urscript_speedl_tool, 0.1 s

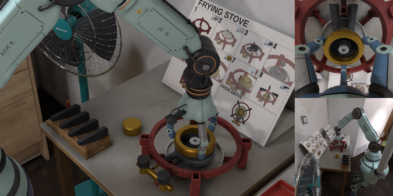R 116 814 890, 0 100 1, -20 -1 98, 99, tips 0 -58 147, 49 29 147, -51 28 147. Base. Camera 909, 0 61 79, 100 1 0

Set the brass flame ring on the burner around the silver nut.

speedl(in_tool([-0.014, 0.004, 0.008, 0.04, 0.12, 0.00]), a=5)
rq_move(104)
set_thumb([0.000, 0.000, 0.000])
set_index([0.000, 0.000, 0.000])
set_middle([0.000, 0.000, 0.000])
set_base([0.000, 0.000, 0.00])
